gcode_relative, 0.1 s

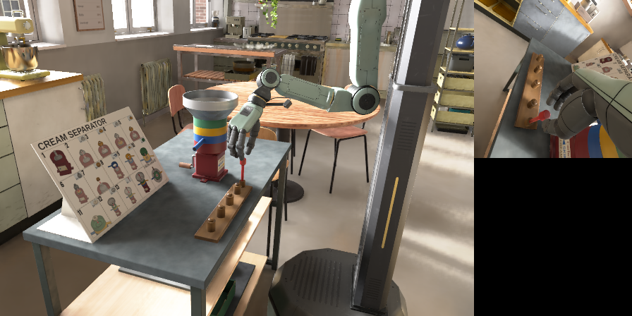R 386 212 141, 8 -4 -100, 36 93 -1, 30, tips 19 32 149, 31 81 150, 8 81 150, -13 49 80. Base. Camera 64 1337 599, 27 -88 -38, -95 -30 3

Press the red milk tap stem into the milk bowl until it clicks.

G91 G1 X0.0 Y1.0 Z-4.7
